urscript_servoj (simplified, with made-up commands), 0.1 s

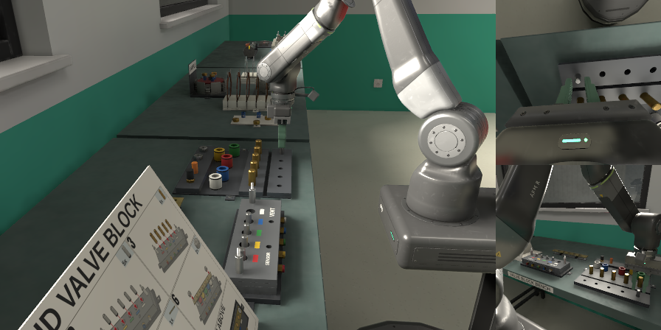R joints 31 39 92 0 48 -31, 428 -300 875, 0 0 -100, 1 100 0, 24. Torso joints 432. Base. Camera 413 902 1316, 9 -91 -40, -100 -9 -1
servoj([0.5455, 0.6887, 1.6132, 0.0022, 0.8388, -0.5387])
rq_move(200)
set_torso([0.432])
set_base([0.000, 0.000, 0.0000])

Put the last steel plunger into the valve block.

servoj([0.5422, 0.7108, 1.6252, -0.0050, 0.7992, -0.5304])
rq_move(255)
set_base([0.000, 0.000, 0.0002])
